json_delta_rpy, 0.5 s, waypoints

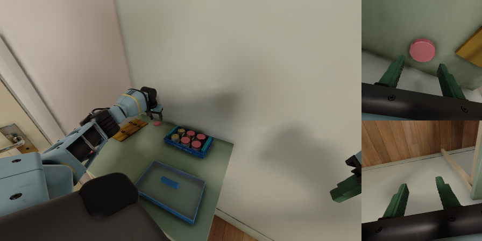R 496 -128 542, 14 4 -99, -24 97 0, 50. L 604 652 372, 26 14 -96, -45 89 1, 59. Base. Head 41 32. Camera 181 59 801, 64 56 -53, 66 -75 0

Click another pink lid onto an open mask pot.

{"right": {"position": {"x": -0.2, "y": 0.2, "z": 0.1}}, "left": {"position": {"x": -2.5, "y": -3.7, "z": -29.4}}, "head": {"pan": 0.1, "tilt": 0.0}}
